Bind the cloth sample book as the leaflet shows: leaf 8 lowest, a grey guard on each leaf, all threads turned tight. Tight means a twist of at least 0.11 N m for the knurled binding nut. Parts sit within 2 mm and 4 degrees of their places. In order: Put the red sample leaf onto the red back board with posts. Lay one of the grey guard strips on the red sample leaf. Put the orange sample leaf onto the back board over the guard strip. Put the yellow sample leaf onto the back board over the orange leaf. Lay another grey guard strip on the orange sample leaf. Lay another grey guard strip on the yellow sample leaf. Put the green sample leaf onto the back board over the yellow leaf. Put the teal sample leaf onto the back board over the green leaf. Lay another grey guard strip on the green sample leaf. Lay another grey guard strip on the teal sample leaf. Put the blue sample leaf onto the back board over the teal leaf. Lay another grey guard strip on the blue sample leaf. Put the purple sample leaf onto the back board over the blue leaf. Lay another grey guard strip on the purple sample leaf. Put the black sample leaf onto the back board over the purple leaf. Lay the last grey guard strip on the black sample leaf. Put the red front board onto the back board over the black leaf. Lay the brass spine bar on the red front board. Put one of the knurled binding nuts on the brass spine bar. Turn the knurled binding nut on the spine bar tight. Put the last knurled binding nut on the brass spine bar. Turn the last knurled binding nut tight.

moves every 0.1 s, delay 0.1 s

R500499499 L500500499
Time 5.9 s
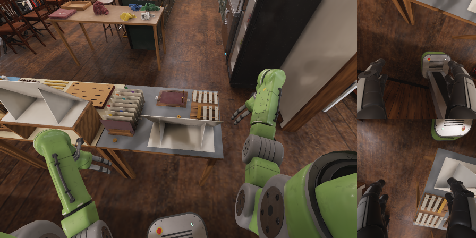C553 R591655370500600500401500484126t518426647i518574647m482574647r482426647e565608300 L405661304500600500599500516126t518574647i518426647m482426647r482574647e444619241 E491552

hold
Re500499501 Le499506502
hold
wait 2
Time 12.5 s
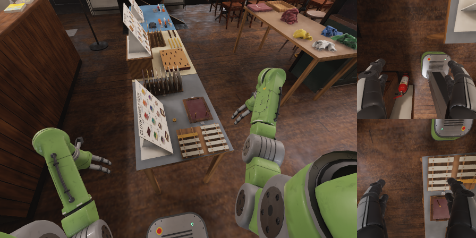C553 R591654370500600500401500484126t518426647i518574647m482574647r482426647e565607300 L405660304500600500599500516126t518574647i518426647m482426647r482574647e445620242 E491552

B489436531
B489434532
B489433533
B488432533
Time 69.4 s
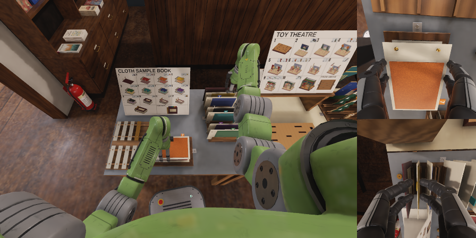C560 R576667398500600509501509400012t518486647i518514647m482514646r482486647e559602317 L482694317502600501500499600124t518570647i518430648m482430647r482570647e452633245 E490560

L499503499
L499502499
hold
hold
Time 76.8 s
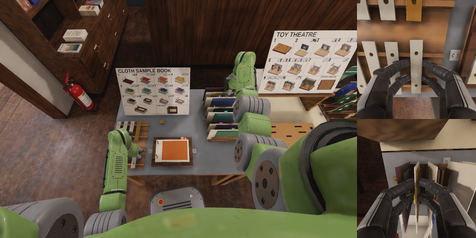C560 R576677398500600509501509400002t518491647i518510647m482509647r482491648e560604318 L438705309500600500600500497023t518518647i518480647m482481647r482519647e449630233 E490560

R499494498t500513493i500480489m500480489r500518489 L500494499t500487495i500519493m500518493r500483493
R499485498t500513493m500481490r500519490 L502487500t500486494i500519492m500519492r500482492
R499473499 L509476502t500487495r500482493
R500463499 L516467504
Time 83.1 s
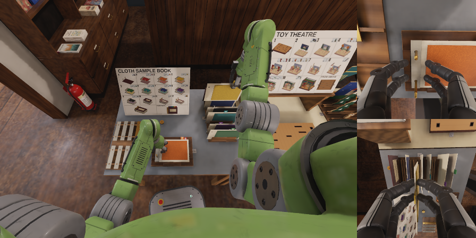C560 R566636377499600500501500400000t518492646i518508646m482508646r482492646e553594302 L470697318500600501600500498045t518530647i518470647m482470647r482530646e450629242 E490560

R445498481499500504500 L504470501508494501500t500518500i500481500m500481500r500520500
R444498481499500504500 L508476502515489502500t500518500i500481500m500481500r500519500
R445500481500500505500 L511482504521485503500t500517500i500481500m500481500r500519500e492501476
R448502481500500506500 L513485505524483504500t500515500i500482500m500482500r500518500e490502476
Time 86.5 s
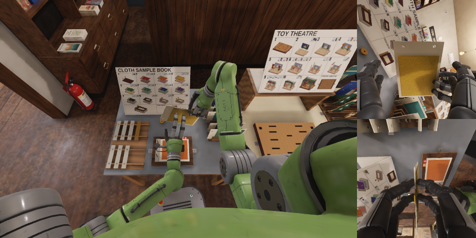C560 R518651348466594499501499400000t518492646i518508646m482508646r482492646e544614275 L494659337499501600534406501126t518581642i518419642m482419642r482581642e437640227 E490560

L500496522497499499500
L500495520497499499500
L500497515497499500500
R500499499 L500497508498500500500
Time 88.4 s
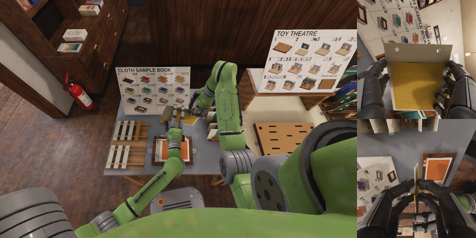C560 R518651348466594499500499400000t518492647i518508646m482508646r482492646e544614275 L494658346498506600534406507124t518571647i518431647m482431647r482571647e442640230 E490560

Li500537504m500538504r500456504
Lt500479504i500537504m500537504r500457504
Lt500480504i500536504r500459504
Rt500506498i500490496m500490496r500509496 Lt500481504i500534504m500535504r500460504
Rt500499500i500499500m500499500r500501500 Lt500482504
R500499499i500501500m500501500r500499500 L500498499
Rt500499500i500502500m500502500r500499500 Li500533505m500534505r500461505
Rt500498499i500502499m500502499r500499499 Lr500462505
R499499499t500497500i500502500m500503500r500498500 Li500532505
R501494499t500497500i500503500m500503500r500496500 L500500499i500534504m500535504r500461504
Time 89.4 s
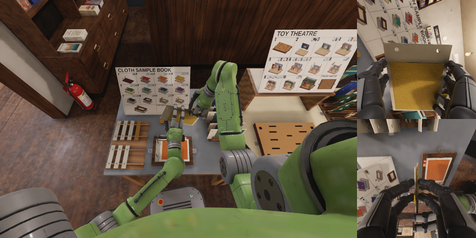C560 R518651348466594499500499400005t518489646i518510646m482510646r482490646e544614275 L494658346498506600534406507125t518571647i518431647m482431647r482571647e442640230 E490560

R505485499i500502500m500502500 L499502499t500481504i500535504m500536504r500460504
R512481498500500499500t500498500i500502500m500502500 L498505498499499500500
R521482496499500497500 L497508496496499499500
R530492494498500494500e504488500 L495510492489498498500e499498499
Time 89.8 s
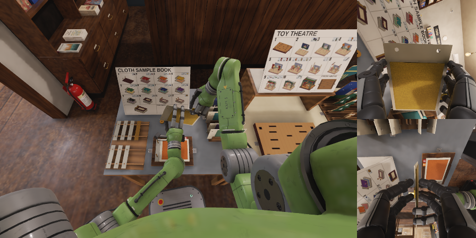C560 R521645348467594499500499400010t518487647i518513646m482513646r482486647e545610275 L494659346497507600534406508124t518571647i518431647m482431647r482571647e442640230 E490560

R537507491496499491500i500501500m500501501e504496499 L494511487481497496500e495494495
R540518490495499489500 L494511483474496495500
R542522490495499488500 L493512482471495494500
R543523490496499487500 L493513482470495494500
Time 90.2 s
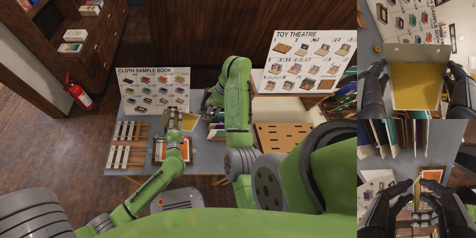C560 R537649345479598494501494400012t518486647i518514646m482514647r482486647e547609274 L491666341494535593528411536124t518571647i518431647m482431647r482571647e440638229 E490560

R543523489496499487500 L494513483470495494500
R543522489497499488500 L494513483470495495500
R543521489498499490500 L493512483470495495500
R544519489501500492500 L492513483471495495500
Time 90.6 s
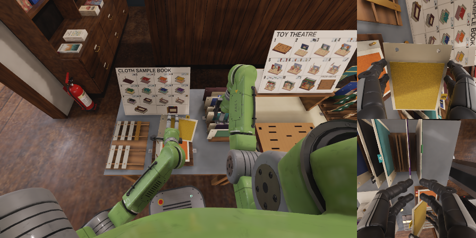C560 R555659341495599489501489401012t518486647i518514646m482514647r482486647e548611272 L489672333492571570518432571124t518571647i518431647m482431647r482571647e444635232 E490560

R546516489503500495500 L492515484472494495500
R542514489504500498500 L492518485473494495500
R533510491504500499500 L493519487474495495500
R520506494503500499500 L492521487475496496500
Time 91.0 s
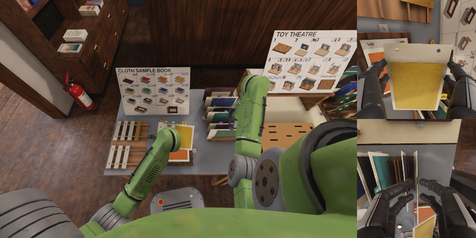C560 R572665337499600492500492400012t518486647i518514646m482514647r482486647e550615268 L486680326494592538508463592124t518571647i518431647m482431647r482571647e450633239 E490560

R509502497 L492521487476496496500
L493519488479496496500t500480504i500534504m500535504r500459504
L495514491484496497500
L496508494490498498500
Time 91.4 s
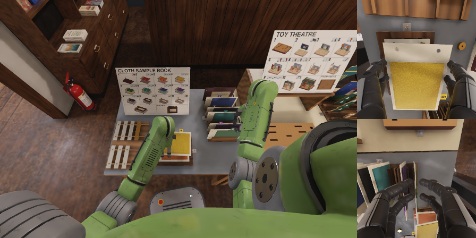C560 R576667336500600494500494400012t518486647i518514646m482514647r482486647e551616268 L483689321499600507502493600124t518571647i518431647m482431647r482571647e453632247 E490560

L498503496495499499500
hold
hold
hold
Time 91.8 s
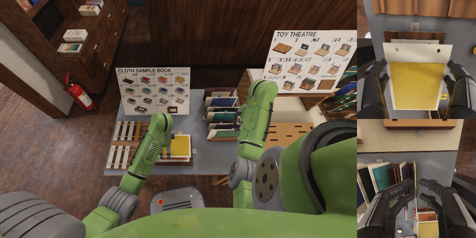C560 R576667336500600494500494400012t518486647i518514646m482514647r482486647e551616267 L483690319500600500500500600124t518571647i518431647m482431647r482571647e453632248 E490560

L498500498
L497501497
L497502496
L497502495501499500500
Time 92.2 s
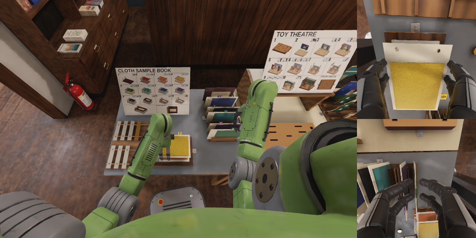C560 R576667336500600494500494400012t518486647i518514646m482514647r482486647e551616267 L482691319500600500500500600124t518571647i518431647m482431647r482571647e453632247 E490560

L497504495
L498505497
L499507498
L500507499
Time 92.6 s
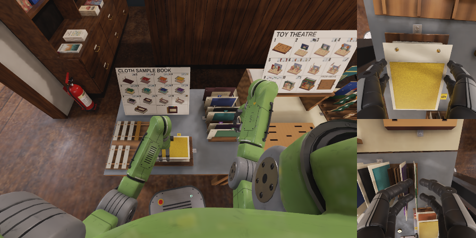C560 R576666336500600494500494400012t518486647i518514646m482514647r482486647e551616268 L482693318500600501500499600124t518571647i518431647m482431647r482571647e452633246 E490560

L500506499i500533504m500534504r500458504
L500504500
hold
hold
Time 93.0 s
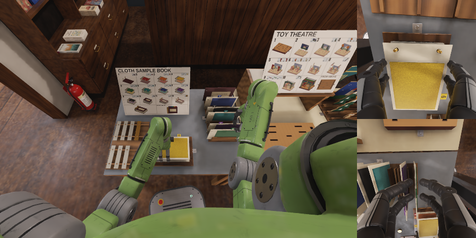C560 R576667336500600494500494400012t518486647i518514646m482514647r482486647e551616267 L482695318500600501500499600124t518571647i518431647m482431647r482571647e452633246 E490560

hold
L499504499
L499510499
L499515499
L500516499
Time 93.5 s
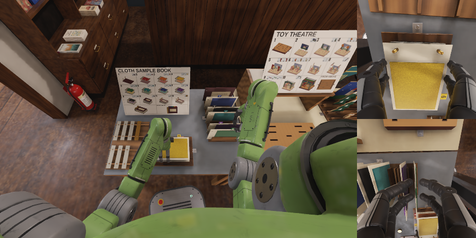C560 R576667336500600494500494400012t518486647i518514646m482514647r482486647e551616268 L482698318500600501500499600124t518571647i518431647m482431647r482571647e452634246 E490560

L500513499
L499508499
L499503499500500499500
hold
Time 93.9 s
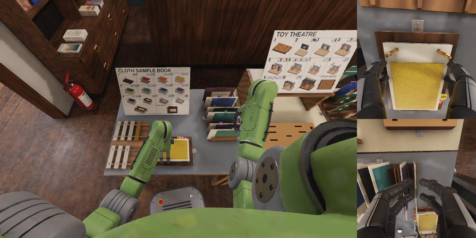C560 R576667336500600494500494400012t518486647i518514646m482514647r482486647e551616268 L482702318500600500500500600124t518571647i518431647m482431647r482570647e452635246 E490560

hold
Li500532504m500533504
Lt500486504i500524504m500525504r500469505
Lt500495501i500508502m500508502r500490503
Lt500501500i500499500m500499500r500501500
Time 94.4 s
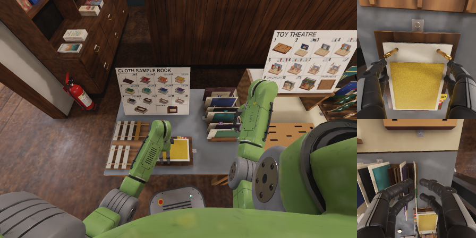C560 R576667336500600494500494400012t518486647i518514646m482514647r482486647e551616268 L482703318501600500500500600125t518571647i518431647m482430647r482571647e452635247 E490560

Lt500501500r500501500
L500499499t500502500i500499500m500499500r500502500
L500498499t500502500i500499500m500498500r500502500
L499495499t500505498i500495498m500495498r500505498
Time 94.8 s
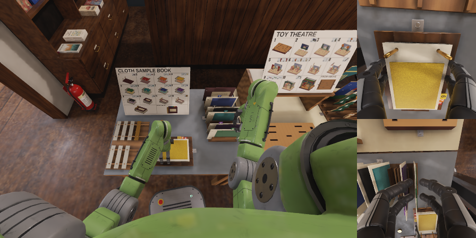C560 R576667336500600494500494400012t518486647i518514646m482514647r482486647e551616268 L482703318501600500500500600126t518574646i518428647m482428646r482574646e452635246 E490560

L499480499t500507497i500492497m500491496r500507497
L500467499t500505497i500493497m500493497
L500474499r500503498
L500489499
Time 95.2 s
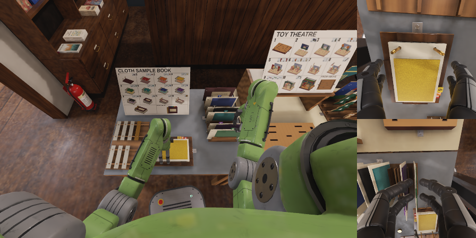C560 R576667336500600494500494400012t518486647i518514646m482514647r482486647e551616268 L482694318501600501500499600126t518580643i518421644m482420643r482580644e452633246 E490560

hold
hold
L498492500500506500500t500495503i500504502m500504502r500498501
L495485500500514500500t500489504i500509504m500510504r500492504
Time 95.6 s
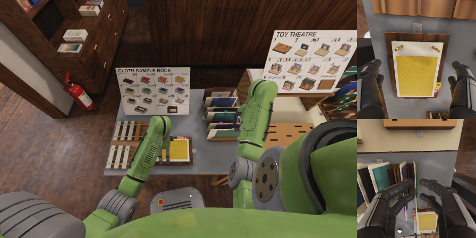C560 R576667336500600494500494400012t518486647i518514646m482514647r482486647e551616268 L482693318501600500500500600126t518580643i518420643m482419643r482580643e452633246 E490560

L487484504500523500500t500488503i500513503m500513503r500489503
L478488507500529501500i500511502m500511502r500490503
L469493511500532501500i500511500m500510500r500490501
L464497513500533500500i500511500m500512500r500488500
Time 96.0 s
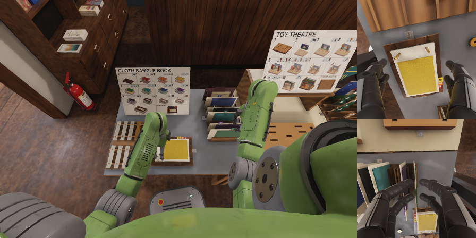C560 R576667336500600494500494400012t518486647i518514646m482514647r482486647e551616268 L475687321500600501534499594118t518568647i518434647m482433647r482569647e451630247 E490560

L463500514500533500500t500497500i500511500m500511500r500488500
L463500514500533501500t500492500i500511500m500512500r500489500
L463499514501533501500t500490500i500511500m500512500r500488500
L462500514501532501500t500490500i500511500m500512500r500488500
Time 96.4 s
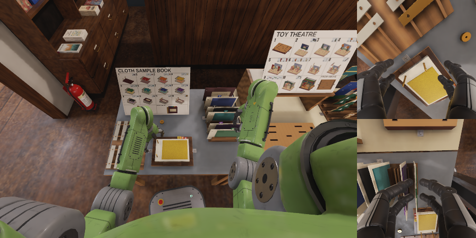C560 R576667336500600494500494400012t518486647i518514646m482514647r482486647e551616267 L460687326500600500573500569099t518562647i518447647m482447647r482555647e450628251 E490560

L458503516501528501500t500491500i500511500m500512500r500489500
Re500501500 L454508518500523501500t500491500i500511500m500512500r500488500e492492519
L451511520500519500500t500491500i500512500m500512500r500488500
L449512521500517500500t500490500i500512500m500512500r500488500
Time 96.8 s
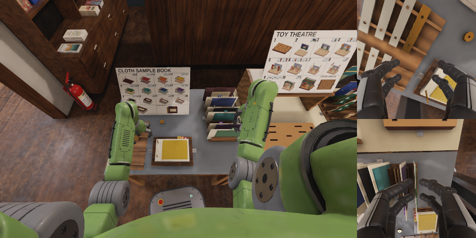C560 R576667336500600494500494400012t518486647i518514646m482514647r482486647e551616268 L443690334500600500593500537073t518550647i518461647m482462647r482540647e446625259 E490560

L448513520501516501500t500490500i500512500m500512500r500488500
L447512520501516501500t500490500i500512500m500510500r500488500
L447513520501516501500t500488500i500506500m500505500r500495500
L449512520501515501500t500488500i500505500m500504500r500495500
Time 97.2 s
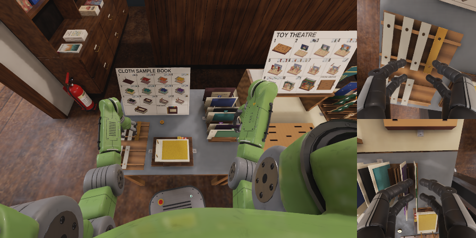C560 R576667336500600494500494400012t518486647i518514646m482514647r482486647e551616267 L422695342501600499599499515047t518537647i518475647m482475647r482526647e439623270 E490560

L459510516501512501500t500488500m500502500
L470506512501509501500t500497499i500507498m500507498r500492498
L484503506501505501500t500490497i500517494m500517494r500482494
Lt500498500i500501500m500502500r500498500
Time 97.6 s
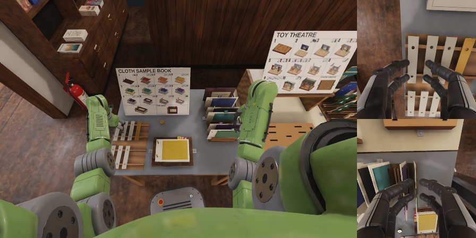C560 R577667335500600494500494400012t518486647i518514646m482514647r482486647e551616267 L406699349500600499600500499030t518526646i518480646m482480646r482520646e433620278 E490560

Lt500491498i500507498m500507498r500493498
Lt500502501i500490503m500490503r500510503
Lt500502501
Lr500508502
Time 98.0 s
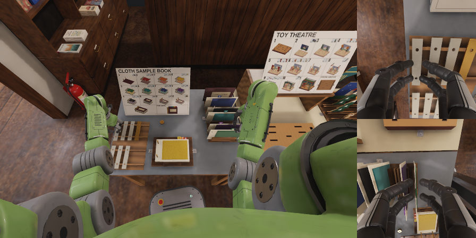C560 R577667336500600494500494400012t518486647i518514646m482514647r482486647e551616267 L406699349500600500600500498021t518520645i518483645m482483645r482517645e432621278 E490560

L500500500
L501500500
hold
hold
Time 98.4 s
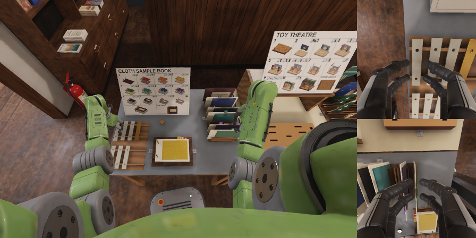C560 R577667335500600494500494400012t518486647i518514646m482514647r482486647e551616267 L406700349500600500600500498029t518523647i518478647m482478646r482522646e433621278 E490560

L500499499
hold
R500502499501500500500 L500501500
R500506499502500500500 L499504500
R500511498504500500500 L499508500500501500500
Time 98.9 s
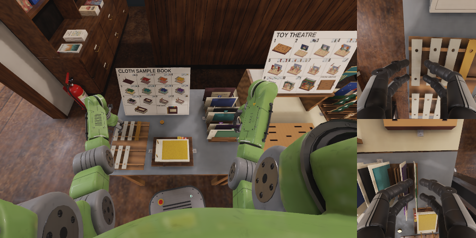C560 R576668336500600495500495400012t518486647i518514646m482514647r482486647e551617267 L406700349500600500600500498029t518523647i518478647m482478646r482522646e432621279 E490560

R500515498504500500500 L499510499
R500517498503500500500 L499510499
R500515499 L499509499
R500512499 L499507499
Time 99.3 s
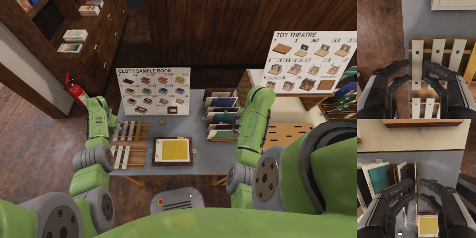C560 R576674335500600499500499400012t518486647i518514646m482514647r482486647e550621264 L405704349500600500600500498029t518523647i518478647m482478646r482522646e432621280 E490560

R500509499 L499504499
R500505499 L499502499
R500502499
hold
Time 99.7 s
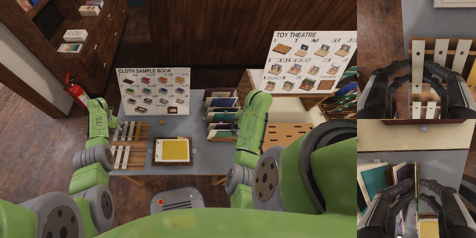C560 R576677335500600499500499400012t518486647i518514646m482514647r482486647e550623264 L405706350500600500600500498029t518523647i518478647m482478646r482522646e431621281 E490560

hold
Rt500503500i500498500m500497500r500503500 Lt500497500i500503500m500502500r500498500
Rt500505500i500496500m500495500r500505500 L500500499t500495500i500505500m500505500r500496500
Rt500505500m500494500r500505500 Li500505500
Rt500505500i500496500m500494500r500505500 Lt500495500i500505500m500505500r500496500
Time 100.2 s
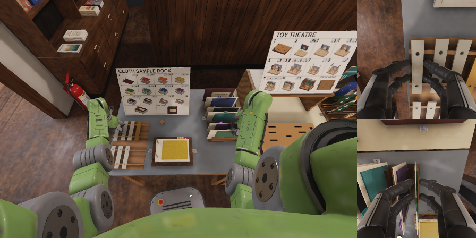C560 R576678335500600499500499400006t518490647i518512646m482511647r482489647e550623264 L405706350500600500600500498023t518520647i518480647m482480646r482521646e431621281 E490560

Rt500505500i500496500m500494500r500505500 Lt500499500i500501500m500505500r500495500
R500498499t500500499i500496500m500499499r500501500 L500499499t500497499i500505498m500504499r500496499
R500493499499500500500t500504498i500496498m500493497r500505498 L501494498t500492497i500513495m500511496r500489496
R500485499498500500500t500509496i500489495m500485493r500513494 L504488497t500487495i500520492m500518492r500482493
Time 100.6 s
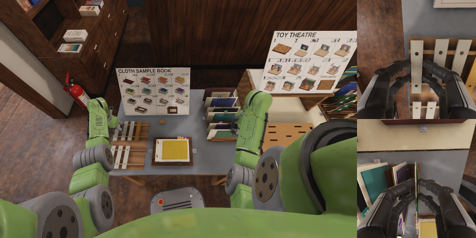C560 R576677335500600499500499400003t518491647i518509647m482509648r482491648e550622264 L405706350500600500600500498021t518519647i518482647m482482647r482519647e432621280 E490560

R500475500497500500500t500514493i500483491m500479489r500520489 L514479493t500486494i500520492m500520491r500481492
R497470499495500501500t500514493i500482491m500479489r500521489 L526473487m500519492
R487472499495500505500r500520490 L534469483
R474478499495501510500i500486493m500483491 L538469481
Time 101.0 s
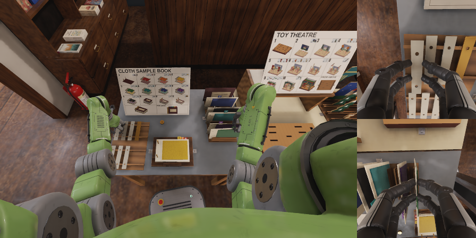C560 R576667335499600494500494400000t518494646i518506645m482505646r482494646e551616267 L412697346500600500600500497019t518518646i518483646m482483646r482518646e437622272 E490560

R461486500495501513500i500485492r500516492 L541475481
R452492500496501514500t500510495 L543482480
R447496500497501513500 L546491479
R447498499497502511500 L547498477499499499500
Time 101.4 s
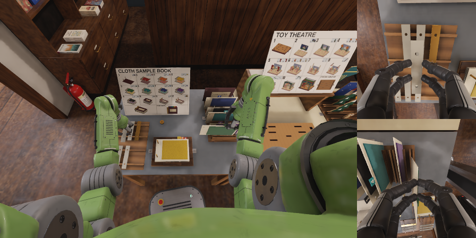C560 R558662336482598488501488401000t518495645i518506645m482506646r482495645e550613269 L429687339499600501600501497019t518518646i518483646m482483646r482518646e444623261 E490560

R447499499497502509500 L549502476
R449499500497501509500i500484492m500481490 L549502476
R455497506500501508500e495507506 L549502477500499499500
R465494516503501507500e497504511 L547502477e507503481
